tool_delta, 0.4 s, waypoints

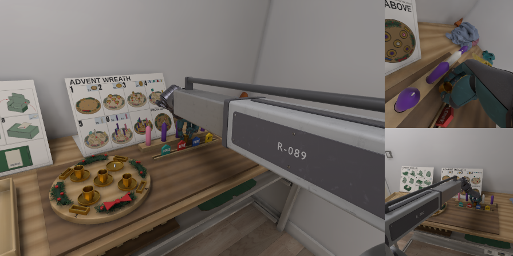R 12 438 827, -1 100 1, 65 0 76, 23, tips 15 29 122, 24 67 123, 6 67 123, -8 29 70, -16 31 60. Base. Camera 493, 4 43 90, 100 -10 0

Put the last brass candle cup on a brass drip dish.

R503477442500499469485t500512497i499495499m500492498r500500495l500500498 B500500500
